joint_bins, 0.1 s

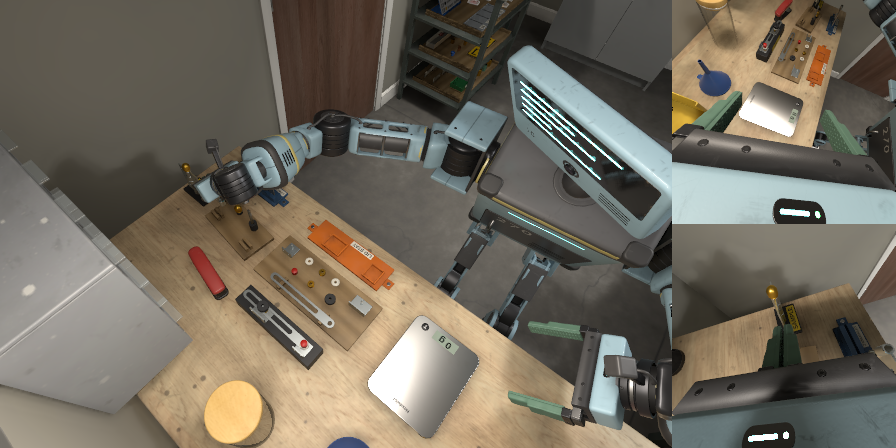R joints 120 70 -75 70 -150 106 85, 479 -751 150, -15 -78 -61, -98 19 0, 2. L joints 115 20 -36 89 -82 94 -14, 524 37 302, 8 -76 -64, -100 -10 0, 110. Torso joints 368. Base. Camera 813 -127 917, -45 -31 -84, -57 82 0

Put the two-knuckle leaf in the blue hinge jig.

126 140 130 143 132 128 128 1 128 128 128 128 128 128 128 255 128 128 128 128
